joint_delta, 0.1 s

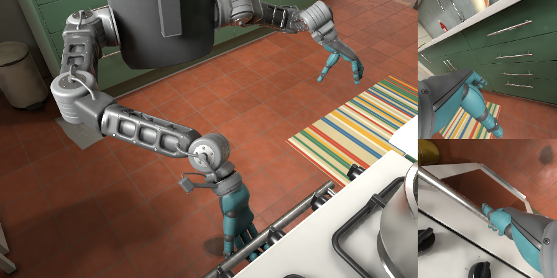R joints 90 14 -91 61 56 -46 -135, 812 -17 772, 96 29 0, 0 0 -100, 0, tips 64 97 78, 23 77 103, 5 84 111, -13 77 105. L joints -39 55 58 144 43 -100 74, 345 498 729, 20 -4 -98, -51 -86 -7, 96, tips 15 12 123, 21 -106 124, 4 -106 125, -13 -107 122. Torso joints 9. Base. Camera 1000 -195 1347, -64 23 -73, 34 94 0

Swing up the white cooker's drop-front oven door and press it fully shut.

R498482504461517514468500t501497504i500503502m500500500r500501501 L503508496494501502503500 B500500500
